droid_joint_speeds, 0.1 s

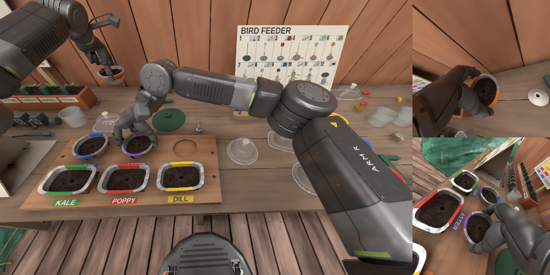R joints 104 1 -84 79 106 -61 -11, 440 190 49, -15 1 -99, 3 100 1, 85, tips 15 -1 124, 23 102 125, 7 95 126, -10 44 55, -22 42 51. L joints 115 32 -90 46 71 -73 38, 743 350 128, 0 0 -100, -92 -39 0, 82, tips 15 3 124, 24 -96 125, 6 -92 125, -10 -43 56, -22 -42 51. Torso joints 161. Base. Camera 178 -2 393, 63 -4 -78, -4 -100 1

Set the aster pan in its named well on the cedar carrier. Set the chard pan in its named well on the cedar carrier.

[0.00, 0.00, 0.00, 0.00, 0.00, 0.00, 0.00, 0.10, 0.000, -0.022, 0.000, 0.000, 0.015, 0.000, 0.000, 0.014, 0.000, 0.000, 0.000, 0.000, 0.000, 0.000, 0.000, 0.00, 0.00, 0.00, 0.00, 0.00, 0.00, 0.00, 0.30, 0.000, 0.000, 0.000, 0.000, 0.000, 0.000, 0.000, 0.000, 0.000, 0.000, 0.000, 0.000, 0.000, 0.000, 0.000, 0.000, 0.000, 0.000, 0.00]
